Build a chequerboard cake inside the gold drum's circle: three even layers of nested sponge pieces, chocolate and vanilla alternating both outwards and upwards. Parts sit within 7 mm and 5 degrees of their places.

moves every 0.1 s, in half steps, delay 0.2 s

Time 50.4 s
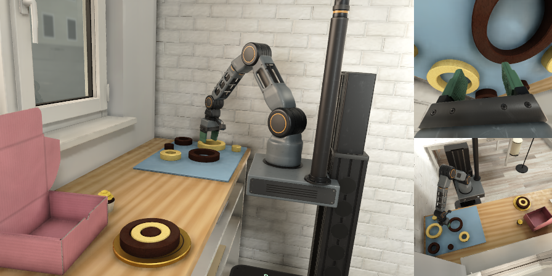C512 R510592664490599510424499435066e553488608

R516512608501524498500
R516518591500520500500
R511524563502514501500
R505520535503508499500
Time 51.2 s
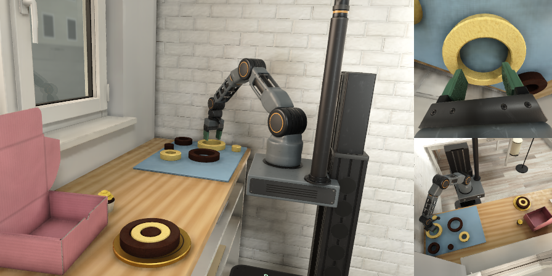C512 R515598690494599512413500452066e552502622

R498508499
R497520493
R497530493
R498536496
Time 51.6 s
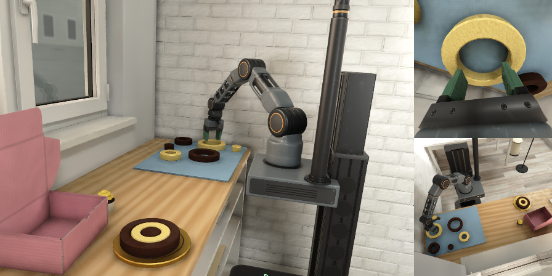C512 R514599690493599512413500451066e552502623

R501532498
R500520500
R500508500500500500510
hold
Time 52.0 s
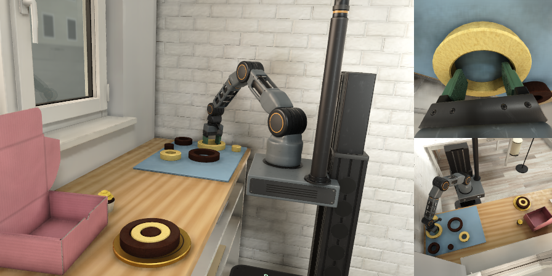C512 R514606689494599512413500451066e550505624

R500500500
hold
hold
R500500500
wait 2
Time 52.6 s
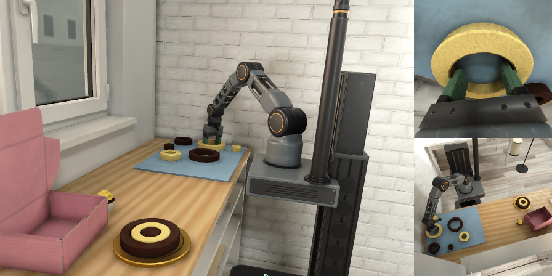C512 R514606689493599512413500451075e550506625

R500496500
R500488500
R500472500
R500456500
R500454500
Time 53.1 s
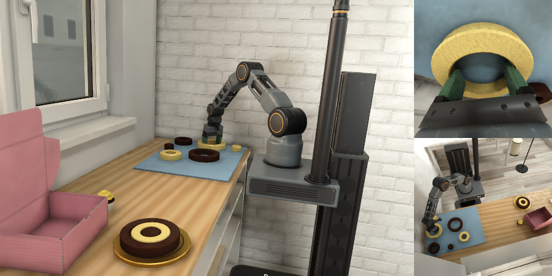C512 R514605689493599512413500451075e550505624

R500464500
R500478500
R500490500
hold
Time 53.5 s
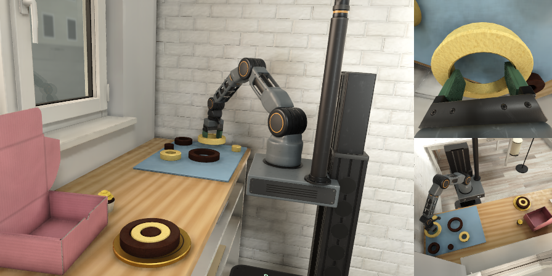C512 R514596689493599512413500451075e552501621

hold
R496486481500496500500
R491476456500490500500
R487474423500482500500
